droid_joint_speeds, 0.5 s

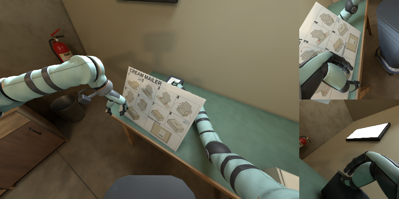R joints 41 11 8 56 122 -40 -92, 701 -162 77, 73 47 -50, 42 27 87, 9, tips 14 30 103, 18 50 104, 4 53 105. L joints 77 65 -54 120 128 -97 27, 392 144 199, -17 30 -94, -22 92 33, 30, tips 13 -18 105, 18 -61 106, 3 -61 105. Torso joints 233. Base. Head 0 40. Camera 150 0 556, 67 0 -74, 0 -100 0

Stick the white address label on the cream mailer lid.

[0.13, -0.03, 0.06, -0.21, 0.04, -0.05, -0.11, 0.83, -0.002, -0.011, 0.004, 0.000, 0.005, 0.002, 0.000, 0.000, 0.001, 0.00, 0.00, 0.00, 0.00, 0.00, 0.00, 0.00, 0.63, 0.000, 0.000, 0.000, 0.000, 0.000, 0.000, 0.000, 0.000, 0.000, 0.000, 0.000, 0.000, 0.000, 0.00, 0.00]
